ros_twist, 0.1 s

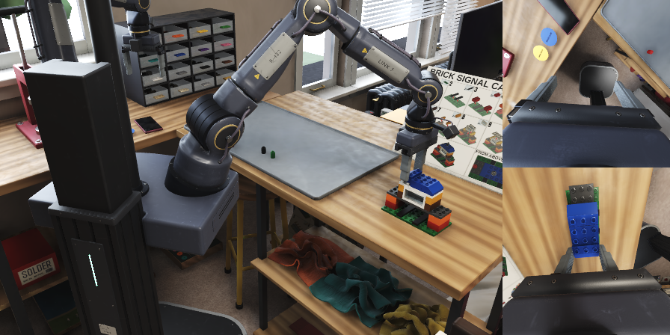R 223 -667 121, 0 0 -100, -82 57 1, 46. L 433 186 269, 0 0 -100, 0 -100 0, 110. Base. Camera -863 -585 700, 84 27 -48, 29 -96 -3

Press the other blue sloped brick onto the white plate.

right_twist: {linear: {x: 0.000, y: 0.000, z: 0.000}, angular: {x: 0.00, y: 0.00, z: 0.00}}
right_gripper: {position: 0.036}
left_twist: {linear: {x: 0.000, y: 0.000, z: 0.000}, angular: {x: 0.00, y: 0.00, z: 0.00}}
left_gripper: {position: 0.110}
cmd_vel: {linear: {x: 0.000, y: 0.000}, angular: {z: 0.00}}
